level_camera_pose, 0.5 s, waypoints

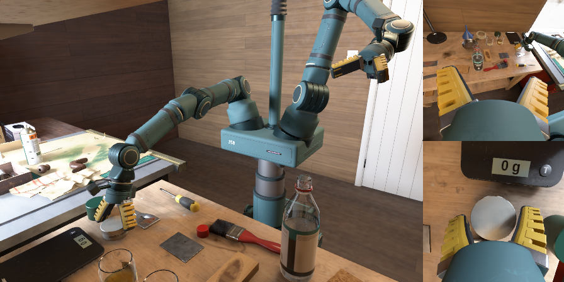R -294 472 659, -17 92 -35, -90 0 43, 74. L 361 90 714, -76 46 -46, -52 -1 85, 87. Camera 504, -1 33 94, 100 4 0
R426618415483592465410500543074 L590522429424546454448499585087

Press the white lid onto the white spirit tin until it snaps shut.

R426619415483592465410500543058
